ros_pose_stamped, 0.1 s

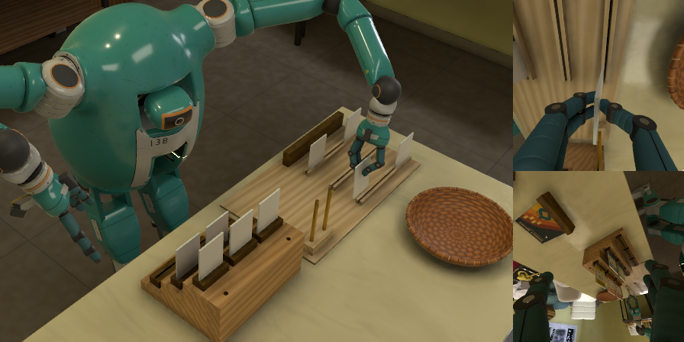R 379 -391 1094, 22 42 -88, -89 45 -1, 126, tips 0 -75 146, 12 74 147, -12 74 147. L 469 384 868, 2 -19 -98, 99 10 0, 0, tips 0 8 144, 12 -7 147, -12 -7 146. Base. Camera 1231 -852 2025, -52 56 -64, 70 71 5
right_pose: {position: {x: 0.3791, y: -0.3907, z: 1.0945}, orientation: {x: -0.511, y: 0.824, z: 0.125, w: 0.212}}
right_gripper: {position: 0.1261}
right_thumb: {thumb_x: 0.0000, thumb_y: -0.0749, thumb_z: 0.1456}
right_index: {index_x: 0.0115, index_y: 0.0737, index_z: 0.1467}
right_middle: {middle_x: -0.0115, middle_y: 0.0737, middle_z: 0.1467}
left_pose: {position: {x: 0.4689, y: 0.3842, z: 0.8683}, orientation: {x: 0.667, y: 0.739, z: -0.066, w: 0.071}}
left_gripper: {position: 0.0000}
left_thumb: {thumb_x: 0.0000, thumb_y: 0.0079, thumb_z: 0.1445}
left_index: {index_x: 0.0115, index_y: -0.0067, index_z: 0.1466}
left_middle: {middle_x: -0.0115, middle_y: -0.0072, middle_z: 0.1462}
base: {forward: 0.0000, left: 0.0000, turn_left: 0.000}

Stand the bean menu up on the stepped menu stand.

right_pose: {position: {x: 0.3791, y: -0.3907, z: 1.0941}, orientation: {x: -0.511, y: 0.824, z: 0.125, w: 0.212}}
right_index: {index_x: 0.0115, index_y: 0.0736, index_z: 0.1468}
right_middle: {middle_x: -0.0115, middle_y: 0.0736, middle_z: 0.1468}
left_pose: {position: {x: 0.4573, y: 0.3348, z: 0.8813}, orientation: {x: 0.670, y: 0.736, z: -0.072, w: 0.070}}
left_thumb: {thumb_x: 0.0000, thumb_y: -0.0147, thumb_z: 0.1309}
left_index: {index_x: 0.0115, index_y: 0.0143, index_z: 0.1357}
left_middle: {middle_x: -0.0115, middle_y: 0.0111, middle_z: 0.1370}
